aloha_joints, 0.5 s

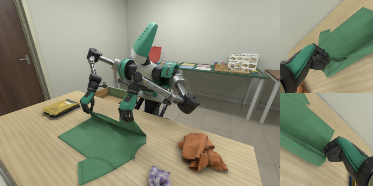R joints -33 136 45 115 81 -52 71, 552 -157 845, -11 0 -99, 99 1 -11, 0, tips 17 54 119, 25 54 126, 4 53 125, -12 48 122, -28 50 109. L joints 80 41 -47 112 53 -103 51, 551 145 900, -14 0 -99, -99 0 14, 0, tips 18 -48 121, 23 -59 127, 4 -52 124, -12 -49 122, -27 -50 110. Torso joints 134. Base. Camera 1004 519 1286, -78 -50 -38, -54 84 -1
[1.392, 0.720, -0.826, 1.960, 0.932, -1.796, 0.898, 0.00, 0.018, -0.048, 0.121, 0.023, -0.059, 0.127, 0.004, -0.052, 0.124, -0.012, -0.049, 0.122, -0.027, -0.050, 0.110, -0.570, 2.377, 0.781, 2.005, 1.407, -0.910, 1.231, 0.00, 0.017, 0.054, 0.119, 0.025, 0.054, 0.126, 0.004, 0.053, 0.125, -0.012, 0.048, 0.122, -0.028, 0.050, 0.109, 0.134, 0.000, 0.000, 0.000]

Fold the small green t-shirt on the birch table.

[1.448, 0.583, -0.888, 1.597, 0.922, -1.718, 0.736, 0.00, 0.020, -0.072, 0.107, 0.020, -0.034, 0.115, 0.005, -0.046, 0.120, -0.012, -0.049, 0.122, -0.027, -0.050, 0.110, -0.761, 2.432, 0.938, 1.748, 1.570, -0.996, 0.999, 0.00, 0.020, 0.074, 0.107, 0.019, 0.035, 0.116, 0.005, 0.043, 0.120, -0.012, 0.048, 0.122, -0.028, 0.050, 0.109, 0.135, 0.000, 0.000, 0.000]
